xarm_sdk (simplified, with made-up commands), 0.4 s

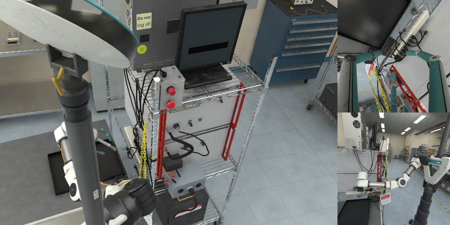R 586 -467 218, -21 -55 -81, -23 -78 58, 82, tips 0 -48 199, 42 24 199, -41 23 199. Base. Camera -455 211 1608, 50 -55 -67, -70 -71 6
arm.set_servo_cartesian([586.3, -467.4, 217.7, 144.3, 2.1, -17.7])
arm.set_gripper_position(401)
arm.move_thumb(0.0, -47.5, 199.4)
arm.move_index(41.7, 24.1, 199.0)
arm.move_middle(-40.9, 23.4, 199.4)
base.move(0.0, 0.0, 0.0)

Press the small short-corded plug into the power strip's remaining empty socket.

finish()
